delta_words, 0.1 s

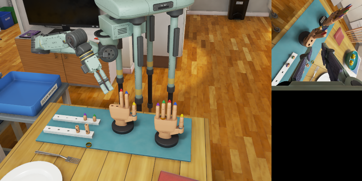R -148 591 912, 46 82 -34, 34 -52 -78, 29. Base. Camera 1622, -2 55 83, 100 3 0

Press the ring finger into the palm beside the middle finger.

R left 21 down 17 near 8 tipnear 10 ccw 16 tipleft 21 B500500500
